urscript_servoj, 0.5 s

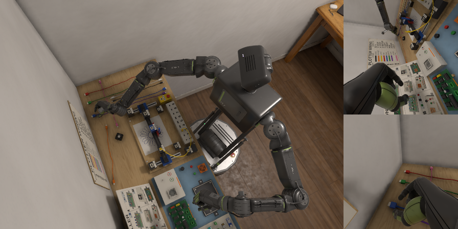R joints 72 45 -99 54 33 -62 155, 641 -543 36, 62 -15 -77, -24 -97 0, 13, tips 15 27 124, 15 67 125, 6 44 75, -9 41 66, -22 39 60. L joints 58 64 -44 107 93 -57 -70, 533 247 246, 67 0 -74, 0 100 0, 12, tips 15 -28 124, 15 -66 126, 7 -43 74, -10 -40 66, -21 -39 60. Torso joints 466. Base. Camera 675 174 1424, -26 -28 -92, -78 63 3
servoj([1.2604, 0.7939, -1.7201, 0.9429, 0.5838, -1.0761, 2.7009]) # right
rq_move(220) # right
set_thumb([0.015, 0.027, 0.124]) # right
set_index([0.015, 0.067, 0.125]) # right
set_middle([0.006, 0.044, 0.075]) # right
set_ring([-0.009, 0.041, 0.066]) # right
set_little([-0.022, 0.039, 0.060]) # right
servoj([1.0157, 1.1223, -0.7711, 1.8726, 1.6302, -0.9942, -1.2232]) # left
rq_move(224) # left
set_thumb([0.015, -0.028, 0.124]) # left
set_index([0.015, -0.066, 0.126]) # left
set_middle([0.007, -0.043, 0.074]) # left
set_ring([-0.010, -0.040, 0.066]) # left
set_little([-0.021, -0.039, 0.060]) # left
set_torso([0.466])
set_base([0.000, 0.000, 0.0000])

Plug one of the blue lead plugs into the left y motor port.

servoj([1.2103, 0.7020, -1.7060, 0.7441, 0.5888, -0.9642, 2.6631]) # right
set_ring([-0.010, 0.041, 0.065]) # right
servoj([1.0154, 1.1231, -0.7708, 1.8737, 1.6304, -0.9939, -1.2228]) # left
set_middle([0.006, -0.044, 0.074]) # left
set_little([-0.022, -0.039, 0.059]) # left
set_base([0.000, 0.000, 0.0001])
